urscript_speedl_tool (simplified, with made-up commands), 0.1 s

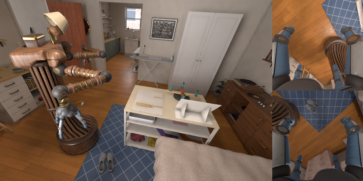R -444 686 589, 0 100 0, -13 0 -99, 195, tips 0 -110 179, 110 0 179, 0 110 179, -110 0 178. L -823 709 1924, 0 100 0, 100 0 3, 195, tips 0 110 179, 110 0 179, 0 -110 179, -110 0 179. Base. Camera 1790, 3 53 85, 100 -6 0

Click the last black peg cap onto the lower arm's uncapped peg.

right: speedl(in_tool([0.013, -0.008, 0.001, 0.00, 0.00, 0.00]), a=5)
right: rq_move(0)
right: set_thumb([0.000, 0.000, 0.000])
right: set_index([0.000, 0.000, 0.000])
right: set_middle([0.000, 0.000, 0.000])
right: set_ring([0.000, 0.000, 0.000])
left: speedl(in_tool([0.005, 0.012, 0.004, 0.02, 0.01, 0.00]), a=5)
left: rq_move(0)
left: set_thumb([0.000, 0.000, 0.000])
left: set_index([0.000, 0.000, 0.000])
left: set_middle([0.000, 0.000, 0.000])
left: set_ring([0.000, 0.000, 0.000])
set_base([-0.121, -0.133, 0.24])
